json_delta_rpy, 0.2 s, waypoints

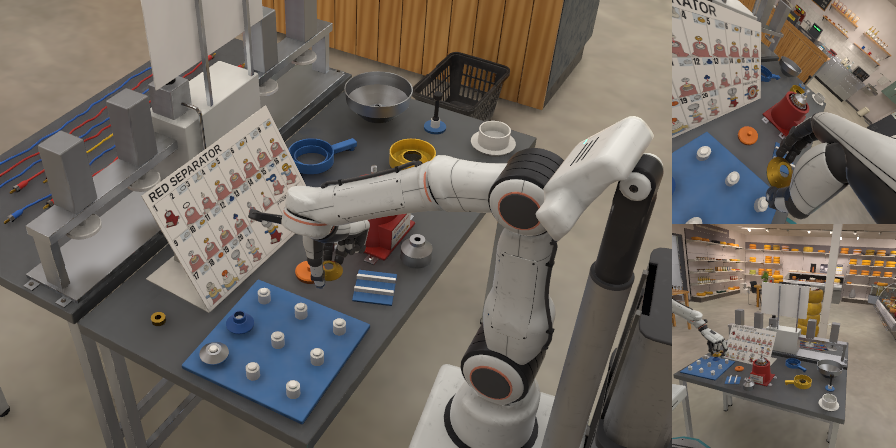R 458 -178 926, 0 0 -100, 2 -100 0, 53, tips 22 28 177, 34 102 178, 9 103 178, -15 60 82, -31 59 74. Base. Camera -19 950 2086, 29 -71 -65, -93 -38 0

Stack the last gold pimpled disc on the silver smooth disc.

{"arm": {"position": {"x": 3.5, "y": -49.9, "z": 16.1}, "rotation": {"roll": -0.8, "pitch": -0.4, "yaw": -2.5}, "grip": 0.28, "thumb": {"thumb_x": 0.5, "thumb_y": 8.1, "thumb_z": -1.0}, "index": {"index_x": -0.3, "index_y": -2.7, "index_z": -0.5}, "middle": {"middle_x": -0.1, "middle_y": -4.1, "middle_z": -1.0}, "ring": {"ring_x": 0.2, "ring_y": -0.5, "ring_z": 0.2}, "little": {"little_x": 0.5, "little_y": 0.0, "little_z": -0.2}}, "base": {"forward": 0.0, "left": 0.2, "turn_left": 0.0}}
